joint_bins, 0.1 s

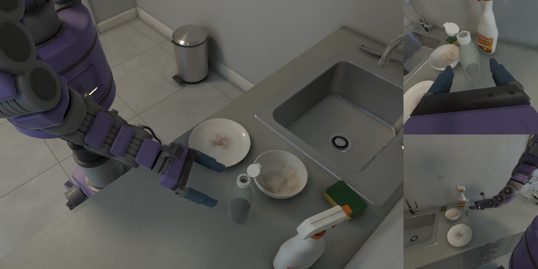R joints -3 24 28 30 118 18 -28, 602 49 929, 79 40 -46, 45 -89 1, 85. Torso joints 241. Camera 824 -214 1556, -43 45 -78, 76 65 -4

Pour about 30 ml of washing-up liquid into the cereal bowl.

119 130 127 125 131 129 139 229 128
